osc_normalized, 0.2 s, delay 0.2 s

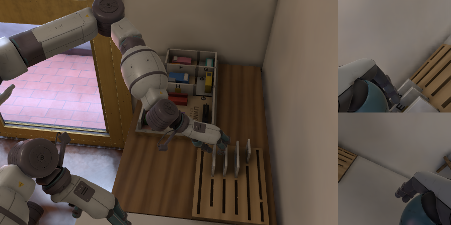R 651 -74 250, 0 -1 -100, 100 -5 0, 119, tips 21 -14 152, 30 130 154, 6 130 155. L 840 380 91, 26 31 -91, -94 -11 -31, 17, tips 21 -39 154, 30 -77 155, 5 -76 154. Base. Camera 947 -425 1042, -23 68 -70, 95 33 0

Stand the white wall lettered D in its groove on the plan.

[0.000, 0.000, 0.000, 0.000, 0.000, 0.000, -1.00, 0.000, 0.000, 0.000, 0.000, 0.000, 0.000, 0.000, 0.000, 0.000, -0.003, -0.001, -0.077, 0.000, 0.000, 0.000, 0.89, 0.000, -0.030, 0.000, 0.000, 0.026, 0.000, 0.000, 0.025, 0.000, 0.000, 0.000, 0.000]
